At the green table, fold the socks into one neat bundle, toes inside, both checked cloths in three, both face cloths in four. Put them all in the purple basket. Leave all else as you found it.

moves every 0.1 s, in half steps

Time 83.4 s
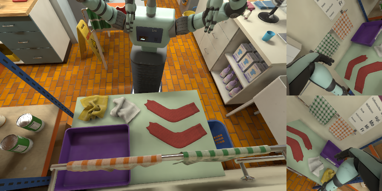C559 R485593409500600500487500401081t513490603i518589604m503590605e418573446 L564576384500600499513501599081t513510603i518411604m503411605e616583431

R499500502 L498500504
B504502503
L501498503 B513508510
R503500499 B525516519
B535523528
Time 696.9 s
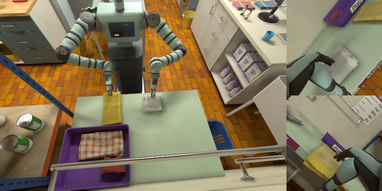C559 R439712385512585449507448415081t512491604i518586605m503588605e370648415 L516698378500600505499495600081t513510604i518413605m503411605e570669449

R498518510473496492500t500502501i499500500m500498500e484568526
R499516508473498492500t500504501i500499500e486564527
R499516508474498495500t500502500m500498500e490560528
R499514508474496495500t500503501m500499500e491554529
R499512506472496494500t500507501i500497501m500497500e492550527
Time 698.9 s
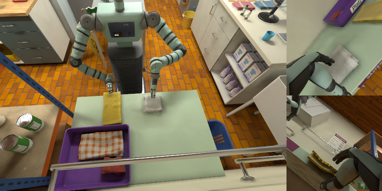C559 R439717384528522407502403478058t513505604i518575605m504576605e368686437 L516698378500600505499495600081t513510604i518413605m503411605e570669449

R500490496t500508500i500494500m500496500e498504505
R499492497496500498500t500501500i500498500m500498500e498504505
R499494497496500500500t500504500i500497500e499504506
R501494498t501512499i500492500m500495500e498502504
R500494500498500499500t500503500i500495500
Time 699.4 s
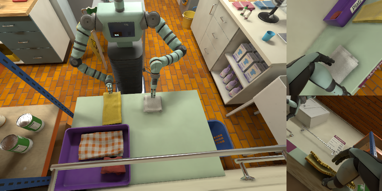C559 R439715382528519406502402480046t513512604i518569605m504572605e367687438 L516698378500600505499495600081t513510604i518413605m503411605e570669449

Rt500501500i500497500m500495500
R500496500t500502500i500498500m500499500
R500494500497500501500t500510499i500494500m500498500
Rt500503500i500496500m500495500
R499496502
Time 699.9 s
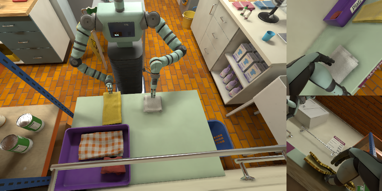C559 R439714382528518406502402482031t513520604i518561605m504566605e367686438 L516698378500600505499495600081t513510604i518413605m503411605e570669449

Rt500499500i500498500m500495500
Rt500499500i500499500m500498500
R501498503t500506499i500496499
Rt500501500i500499500m500498500
Rt500503500i500498500
Rt501508498i500494499m500496499
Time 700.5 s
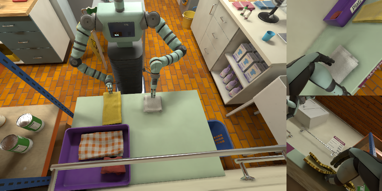C559 R439714382528518406502402482027t513521604i518559605m504561605e367686438 L516698378500600505499495600081t513510604i518413605m503411605e570669449

Rt500500501i500499500m500497500
R499498502t500504500i500497500m500498500
Rt499496501i500502501
hold
Rt500499500i500500501m500498500
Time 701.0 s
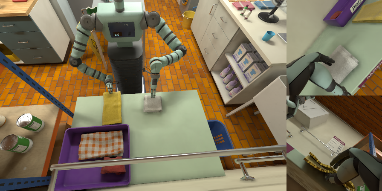C559 R439714382528518406502402482023t513522604i518557605m504558605e367686438 L516698378500600505499495600081t513510604i518413605m503411605e570669449

Rt500503500i500498500m500499500
Rt501509498i500495498m500498499
Rt500502500i500498499m500497500
R498500504t500504499i500495499m500498500
R498502504t499498501i500501501m500500501
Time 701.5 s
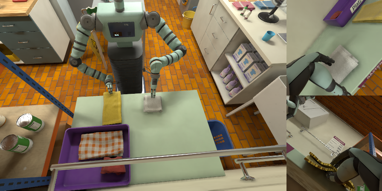C559 R439714382528518406502402482014t513527604i518552604m504555605e367686438 L516698378500600505499495600081t513510604i518413605m503411605e570669449

R501502503503500499500t499501501i500498501m500496501
R501504503t500501501i500498501
R499504502502500501500t500504500i500496500m500495500
R499504502502500501500t500503499i500498499m500498499
Rt501512496i499492497m500495498
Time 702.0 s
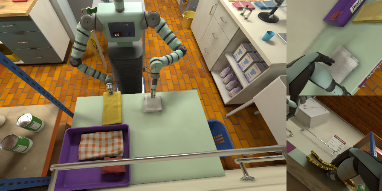C559 R439715382528520406502402480008t513529604i518549605m504551605e367687438 L516698378500600505499495600081t513510604i518413605m503411605e570669449

R499502502502500501500t502521491i499486494m500492496
Rt503525488i499483493m500491496
Rt503523489
hold
Rt503523489
R499498502i500483492m500493497
hold
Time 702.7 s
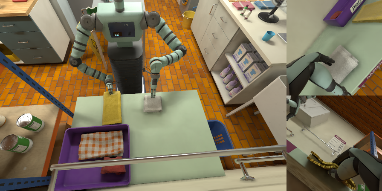C559 R439715382528521406502402479001t512534603i516548605m503547604e367686438 L516698378500600505499495600081t513510604i518413605m503411605e570669449

Rt504523488m501492497
hold
hold
hold
R500494504504500500500
